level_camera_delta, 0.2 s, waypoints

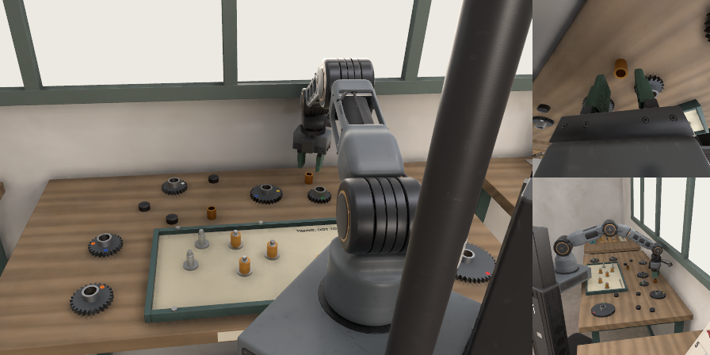R 138 649 1181, 0 100 0, 93 0 -37, 40. Base. Camera 710, 1 51 86, 100 -2 0

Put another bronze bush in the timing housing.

R499538500500501499460 B500500500
